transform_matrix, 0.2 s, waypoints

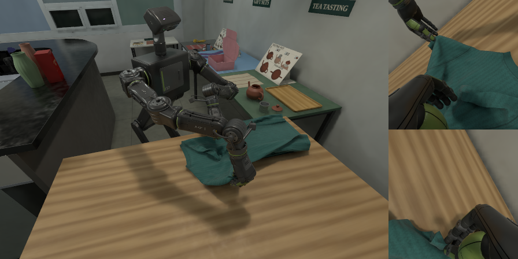R 674 -204 921, -34 2 -94, 94 -5 -34, 0, tips 15 38 125, 21 51 125, 5 50 126, -12 47 122, -28 49 110. L 433 -42 903, 0 0 -100, -85 52 0, 50, tips 15 -15 124, 21 -79 125, 4 -80 125, -13 -80 122, -28 -82 109. Base. Camera 841 -605 1488, -54 56 -63, 73 68 -3
right matrix: 0.052 0.938 -0.342 0.674 0.999 -0.049 0.018 -0.204 0.000 -0.342 -0.940 0.921; gripper: 0.000; thumb: 0.015 0.038 0.125; index: 0.021 0.051 0.125; middle: 0.005 0.050 0.126; ring: -0.012 0.047 0.122; little: -0.028 0.049 0.110
left matrix: -0.523 -0.852 0.002 0.433 -0.852 0.523 0.004 -0.042 -0.005 0.000 -1.000 0.903; gripper: 0.050; thumb: 0.015 -0.015 0.124; index: 0.021 -0.079 0.125; middle: 0.004 -0.080 0.125; ring: -0.013 -0.080 0.122; little: -0.028 -0.082 0.109
base: 0.000 0.000 0.000

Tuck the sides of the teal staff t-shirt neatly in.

right matrix: 0.051 0.938 -0.342 0.674 0.999 -0.049 0.017 -0.204 -0.001 -0.343 -0.939 0.921; gripper: 0.001; thumb: 0.019 0.073 0.106; index: 0.019 0.033 0.116; middle: 0.005 0.037 0.119; ring: -0.012 0.048 0.122
left matrix: -0.439 -0.898 0.001 0.429 -0.898 0.439 0.005 -0.037 -0.005 0.001 -1.000 0.893; thumb: 0.015 -0.014 0.125; index: 0.021 -0.079 0.126; middle: 0.003 -0.080 0.125; ring: -0.013 -0.079 0.122
